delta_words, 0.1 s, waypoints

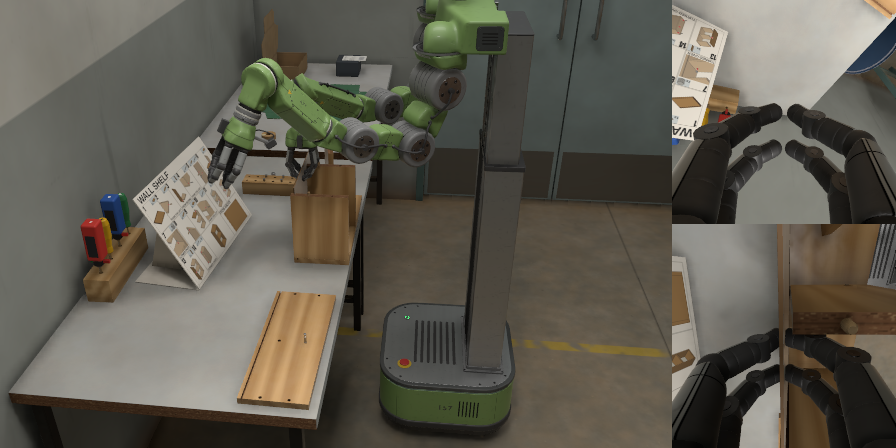R -117 884 1828, -3 100 -1, 99 3 -10, 0, tips 18 -6 145, 18 6 145, -18 5 145, -18 -7 145. L -286 708 1447, -44 87 -23, 28 -11 -95, 4, tips 18 10 146, 18 -10 146, -18 -9 146, -18 9 147. Base. Camera 1087, -1 50 87, 100 2 0

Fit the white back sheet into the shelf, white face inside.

R down 2 near 2 tipaway 0t499528483i500453447m500454454r500545463 L right 0 B501500500
